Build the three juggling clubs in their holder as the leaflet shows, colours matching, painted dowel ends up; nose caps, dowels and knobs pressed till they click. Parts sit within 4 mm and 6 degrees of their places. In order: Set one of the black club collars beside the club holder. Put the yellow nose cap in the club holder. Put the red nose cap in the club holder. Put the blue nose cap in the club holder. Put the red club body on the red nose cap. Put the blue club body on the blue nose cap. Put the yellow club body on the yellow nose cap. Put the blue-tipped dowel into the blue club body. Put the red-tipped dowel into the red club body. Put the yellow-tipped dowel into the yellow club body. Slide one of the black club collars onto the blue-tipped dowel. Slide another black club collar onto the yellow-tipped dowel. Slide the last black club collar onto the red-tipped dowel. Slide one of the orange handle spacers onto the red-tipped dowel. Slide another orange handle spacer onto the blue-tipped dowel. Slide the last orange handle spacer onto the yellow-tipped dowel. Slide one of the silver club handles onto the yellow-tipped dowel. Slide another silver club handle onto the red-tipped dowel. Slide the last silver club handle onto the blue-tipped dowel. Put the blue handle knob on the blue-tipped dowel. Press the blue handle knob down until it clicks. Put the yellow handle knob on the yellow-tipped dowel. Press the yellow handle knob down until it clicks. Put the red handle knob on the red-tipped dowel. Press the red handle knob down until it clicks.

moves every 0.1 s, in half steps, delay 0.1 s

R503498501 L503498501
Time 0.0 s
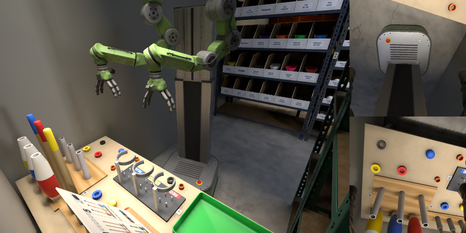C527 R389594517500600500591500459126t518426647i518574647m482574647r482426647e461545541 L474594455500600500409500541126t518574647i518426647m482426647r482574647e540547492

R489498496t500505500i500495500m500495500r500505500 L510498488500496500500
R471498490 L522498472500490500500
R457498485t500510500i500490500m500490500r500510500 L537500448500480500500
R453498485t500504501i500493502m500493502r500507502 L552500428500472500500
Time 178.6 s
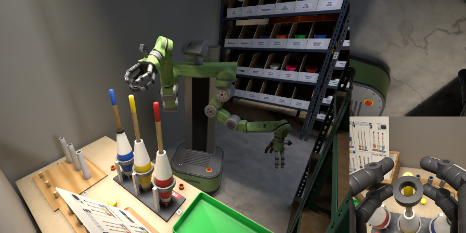C527 R456552414456544422413499549029t519477647i518522646m482524647r482475647e485591500 L658712482500600500500500400126t518574647i518426647m482426647r482574647e597663526

R486502480m500483495
R492502488r500517495
R496506495
R498510501m500482494
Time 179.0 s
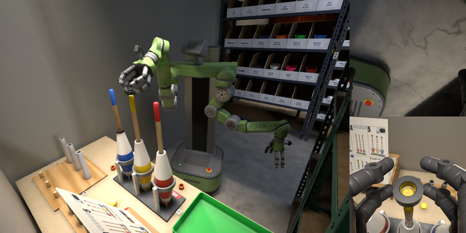C527 R454553409456544422413500549029t519477647i518522646m482524647r482476647e484591499 L658712482500600500500500400126t518574647i518426647m482426647r482574647e597663526

R499514503r500518495
R499518503m500481494
R499530503r500518494
R497542504
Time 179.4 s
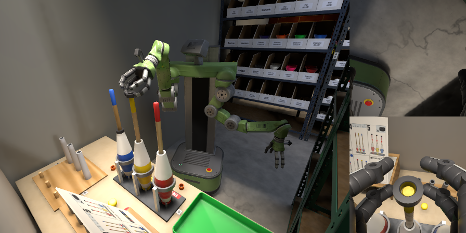C527 R454558409456544422413500549029t519477647i518522646m482524647r482476647e484596499 L658712482500600500500500400126t518574647i518426647m482426647r482574647e597663526

R497562504r500519494
R498578501m500480493
R498588501
R499592503r500519494
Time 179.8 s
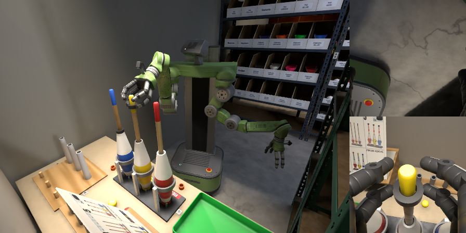C527 R454572409456544421413500549029t519477647i518522646m482524647r482476647e484612500 L658712482500600500500500400126t518574647i518426647m482426647r482574647e597663526

R499592503m500479493r500520493
R498592501
R498584501
R499574503m500478493e500564513 Le500498500
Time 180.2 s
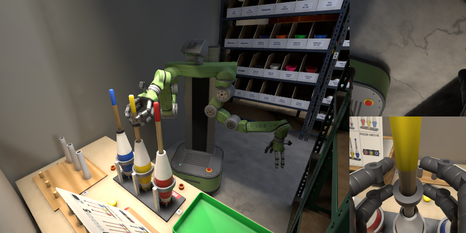C527 R454592409456544422413500549029t519477647i518522646m482524647r482476647e484629504 L658712482500600500500500400126t518574647i518426647m482426647r482574647e597663526

R499560503r500521493
R498550501m500478492
R498534501
R499524503m500477492
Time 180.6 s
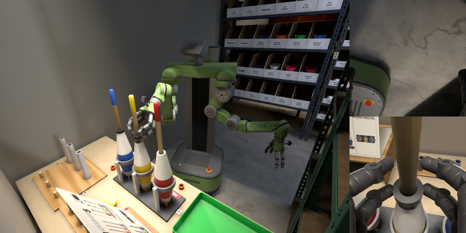C527 R454605409456544422413500549029t519477647i518522646m482524647r482476647e484638507 L658712482500600500500500400126t518574647i518426647m482426647r482574647e597663526

R499512503r500522493
Rr500522492
hold
Rm500476491
Rr500523492
hold
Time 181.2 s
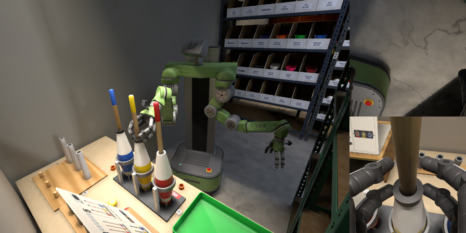C527 R454607409456544422413500549029t519477647i518522646m482524647r482476647e484639507 L658712482500600500500500400126t518574647i518426647m482426647r482574647e597663526

Rm500475491
R497498504
Rr500524492
R499498503
Rm500474490r500524491
R499498503
Rr500525491
Rt500494500i500506500m500480491r500519492
Rt500492500i500509500m500483492r500515493
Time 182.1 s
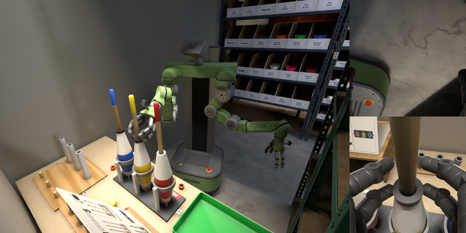C527 R453607409456544422413500549031t519476647i518523647m482524647r482476647e484639507 L658712482500600500500500400126t518574647i518426647m482426647r482574647e597663526

Rt500493500m500485493r500514494
Rm500486494r500513495
Rm500487495r500512495
Rm500489496r500511496
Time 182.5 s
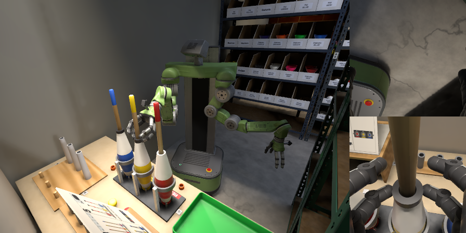C527 R453607409456544422413500549045t519469647i518531647m482524645r482475645e484639507 L658712482500600500500500400126t518574647i518426647m482426647r482574647e597663526

Rt500498500i500502500m500492497r500508497
Rm500494498r500507498
Ri500502500m500495498r500505498
Rm500496499r500504499
Rm500498499r500502499
Rm500499500r500501500
R510496520m500501500r500499500
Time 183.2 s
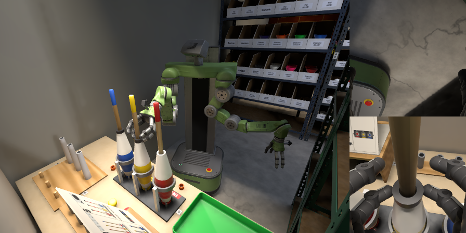C527 R453607409456544422413500549049t519467647i518533647m482526645r482474645e484639507 L658712482500600500500500400126t518574647i518426647m482426647r482574647e597663526

R527494551m500501500r500498501
R541506569498498501500m500503501r500497501
R549526567498498501500m500506501r500495501
R549556550500494500500t500497500i500503500m500509501r500492501
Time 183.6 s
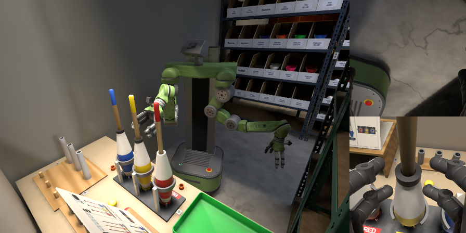C527 R460608420457542421412500548049t519467647i518533647m482527645r482472646e488646515 L658712482500600500500500400126t518574647i518426647m482426647r482574647e597663526

R543584524500490500500r500493501
R537600507502488499500t500497500m500505501
R533604504502484499500
R531602505502484499500
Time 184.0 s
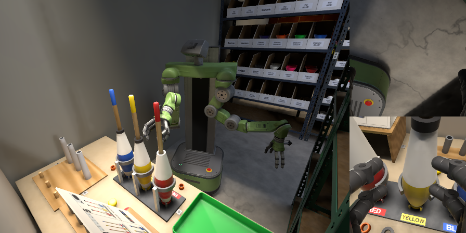C527 R470626424463543418409500541055t519465647i518535646m482535646r482465647e490660527 L658712482500600500500500400126t518574647i518426647m482426647r482574647e597663526

R532600502502486499500
R532602498500488500500
R533602495499490498500
R533600495501492497500
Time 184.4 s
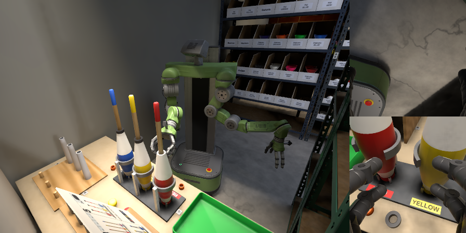C527 R477649424471543414405500532055t519464647i518535646m482536647r482465647e490671538 L658712482500600500500500400126t518574647i518426647m482426647r482574647e597663526

R531598496502492499500
R527588496500492500500
R521572497498494501500
R513546498498494501500
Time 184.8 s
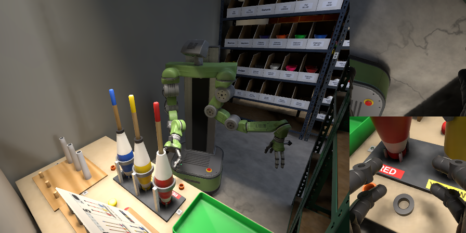C527 R484669422476544413404500526055t519464647i518535646m482536647r482465647e491678545 L658712482500600500500500400126t518574647i518426647m482426647r482574647e597663526

R504520500
hold
R499498503
hold
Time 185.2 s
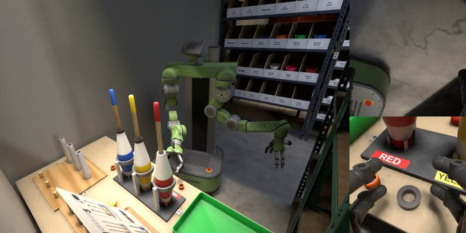C527 R485674422478543413403500524055t519464647i518535646m482536647r482465647e490678546 L658712482500600500500500400126t518574647i518426647m482426647r482574647e597663526

R499510498t500502500i500497500m500497500r500503500
R497534495t500506499i500492499m500491499r500508499
R496544493t500504500i500496500m500496500r500504500
R497536495t500504499i500495499m500495499r500505499
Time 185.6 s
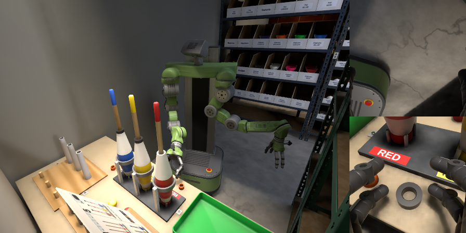C527 R485680421478544413403500524046t519468646i518530646m482530646r482470646e490680547 L658712482500600500500500400126t518574647i518426647m482426647r482574647e597663526

R498522496501500497500t500501500i500499500m500498500r500501500
R498510501t500504500i500496500m500495500r500505500
R498502501500500500500i500496501
Rt500504500m500496500r500504500
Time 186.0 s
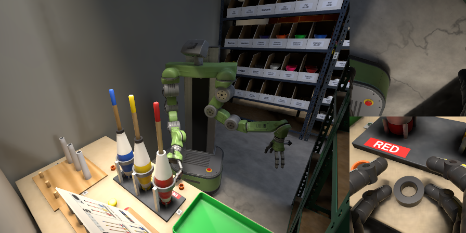C527 R485683420478544413403500524039t519472646i518527646m482527646r482473646e490680547 L658712482500600500500500400126t518574647i518426647m482426647r482574647e597663526

Rt500504500i500496500m500496500r500504500
Rt500504500i500496500m500501500r500499500
Rt499500500i500498499m500498499r500502499
Rt500502499i500494498m500493498r500507498
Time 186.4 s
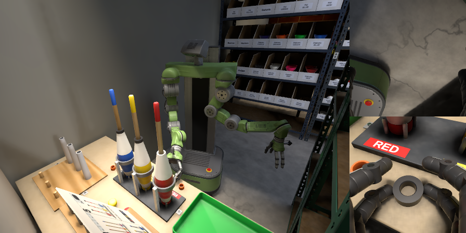C527 R485683420478544413403500524031t518476646i518523646m482527647r482473647e490680547 L658712482500600500500500400126t518574647i518426647m482426647r482574647e597663526

Rt500504499i500492498m500489498r500510498
Rm500490498
Rm500490498r500510498
R499486503t500506498i500491497m500484495r500517495
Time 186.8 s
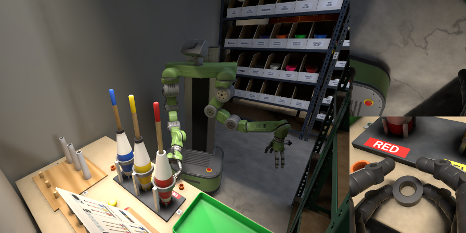C527 R485683420478544413403500524021t518480645i518516645m482525646r482474646e490680547 L658712482500600500500500400126t518574647i518426647m482426647r482574647e597663526

R499464503t500508497i500489495m500480493r500521493
R500440500t500506498i500492497m500482494r500519494
R501418497t500493503i500512504m500497500r500503500
R500402496t500491504m500497501
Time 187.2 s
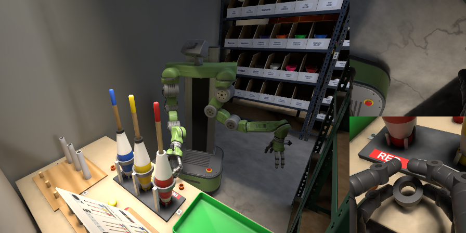C527 R485671420478544413403500524009t518485644i518509642m482525646r482475647e491677543 L658712482500600500500500400126t518574647i518426647m482426647r482574647e597663526

R499398494r500504500
R497396490500502500500m500495500r500505500
R498398487m500494499r500506499e507460441 Le500498500
R500398482r500507499e508454438
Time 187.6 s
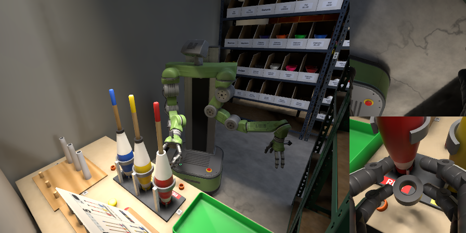C527 R485649417477544413403500525028t518477647i518522646m482526648r482474648e492669532 L658712482500600500500500400126t518574647i518426647m482426647r482574647e597663526

R499396480m500493499e506446439
R497398481m500493498r500508498e505440442 Le502506499
R497400481m500492498
R497398481r500509498
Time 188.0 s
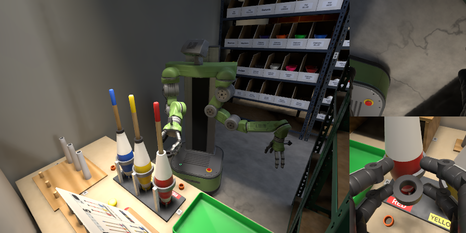C527 R485625412477544413403500525028t518477647i518522646m482525648r482475648e493656519 L658712482500600500500500400126t518574647i518426647m482426647r482574647e597663526

R497398481m500491497r500509497
R498398483
R498398483498498501500m500490497r500510497
R498396483m500490497
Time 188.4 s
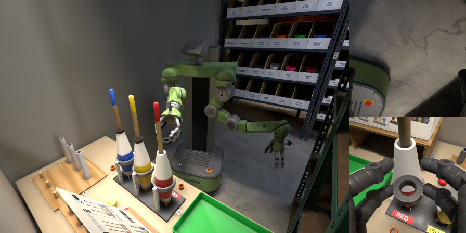C527 R484605408478544413403500525028t518477647i518522646m482525647r482475647e494639509 L658712482500600500500500400126t518574647i518426647m482426647r482574647e597663526

R497398486m500489497r500511497
R498398487
R497398488r500512497
R497396488m500488496r500512496
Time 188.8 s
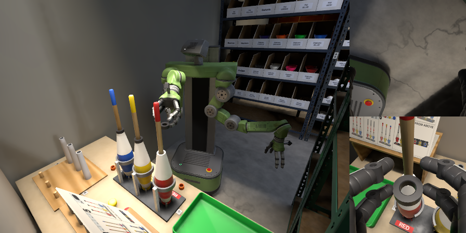C527 R484583404478544413403500525028t518477647i518522646m482525647r482475647e494619502 L658712482500600500500500400126t518574647i518426647m482426647r482574647e597663526

R497396488499502498500r500513496e501406475 Le500502500
R495400489m500487496
R495406489498500501500r500514496
R495420489m500486496
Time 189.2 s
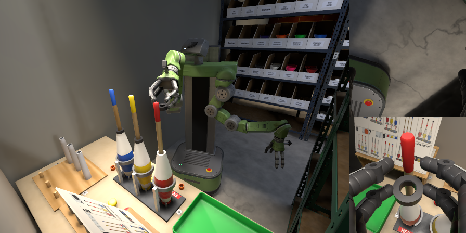C527 R483562401477545413403500525028t518477647i518522646m482525647r482475647e494598498 L658712482500600500500500400126t518574647i518426647m482426647r482574647e597664526

R494434492
R496458495r500515496
R497482499m500485496
hold
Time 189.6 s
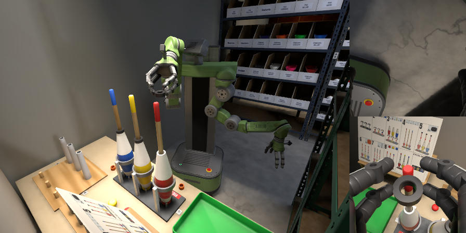C527 R483552399477544413403500525028t518477647i518522646m482525647r482475647e493587498 L658712482500600500500500400126t518574647i518426647m482426647r482574647e597664526

Rm500484495r500516495
hold
Rr500517495
R496498493m500483495
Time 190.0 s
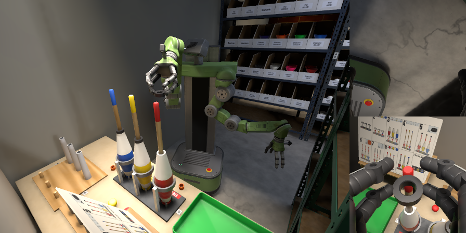C527 R483552399477544413403500525028t518477647i518522646m482525647r482475647e493588498 L658712482500600500500500400126t518574647i518426647m482426647r482574647e597664526

R490498471r500518494
R487500460m500482495
R488500461
R490500471r500519494
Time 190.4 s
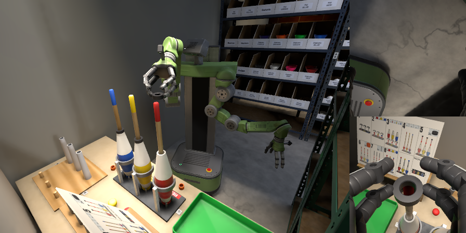C527 R481552391477544413403500525028t518477647i518522646m482525647r482475647e492583496 L658712482500600500500500400126t518574647i518426647m482426647r482574647e597664526

R493500481m500481495
R496504491
R496508497m500480494r500520494
R496512502
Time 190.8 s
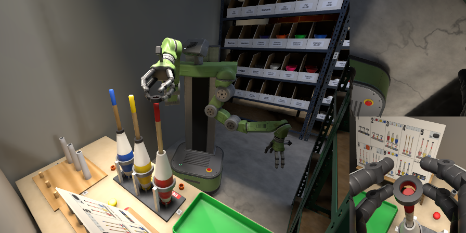C527 R480553388477544413403500525028t518477647i518522646m482525647r482475647e491582495 L658712482500600500500500400126t518574647i518426647m482426647r482574647e597664526

R497516504m500480493r500521493
R499524503
R499534503m500479493
R499554503r500522493
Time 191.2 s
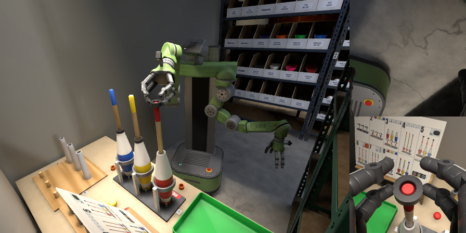C527 R480559388477544413403500525028t518477647i518522646m482524647r482475647e491589495 L658712482500600500500500400126t518574647i518426647m482426647r482574647e597664526

R499570503
R499584503m500478492
R499590503r500522492
R498592501r500523492e498588501 Le500498500
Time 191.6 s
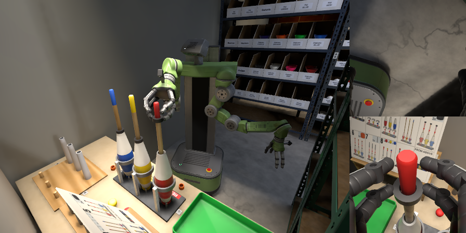C527 R480577388477543413403500525028t518477647i518522646m482524647r482475647e491606495 L658712482500600500500500400126t518574647i518426647m482426647r482574647e597664526

R498592501
R498590501m500477492
R499578503m500477491r500524491
R499566503
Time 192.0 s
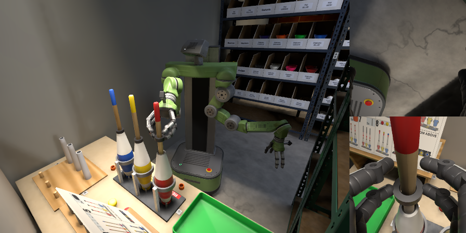C527 R480596388477544413403500525028t518477647i518522646m482524647r482475647e491623497 L658712482500600500500500400126t518574647i518426647m482426647r482574647e597663526

R499554503
R499544503m500476491r500525491
R498530501
R498518501
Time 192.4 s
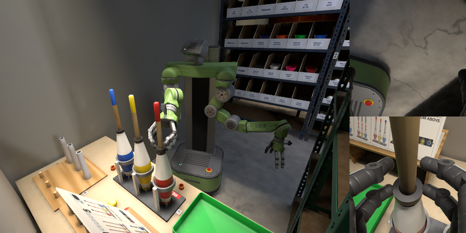C527 R480606388477544413403500525028t518477647i518522646m482524647r482475647e491631499 L658712482500600500500500400126t518574647i518426647m482426647r482574647e597663526

Rr500526491
Rm500475490r500526490
hold
Rr500527490
Rt500494500i500506500m500481491r500521491
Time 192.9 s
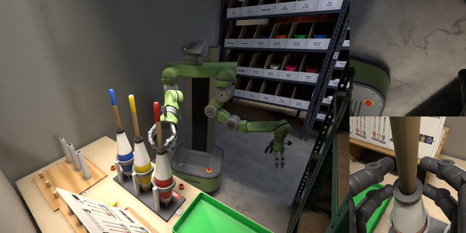C527 R480607388477544413403500525028t518477647i518522646m482524647r482475647e491632500 L658712482500600500500500400126t518574647i518426647m482426647r482574647e597663526

Rt500492500i500509500m500484492r500518492
Rt500493500m500486493r500516493
Rm500486494r500515493
Rm500487495r500513494
